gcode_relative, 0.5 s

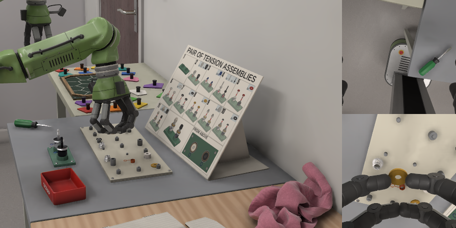R 528 -219 73, 11 -21 -97, 89 45 1, 14, tips 18 -15 131, 18 15 131, -18 6 131, -18 -6 131. L 369 198 201, -1 0 -100, 20 -98 0, 126, tips 18 74 147, 18 -74 147, -18 -74 147, -18 74 147. Base. Camera 261 -1535 587, 28 90 -32, 96 -29 2

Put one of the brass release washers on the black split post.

T1 G91 G1 X-100.1 Y6.3 Z5.2 A0.0 B-0.1 C0.9 S0.0
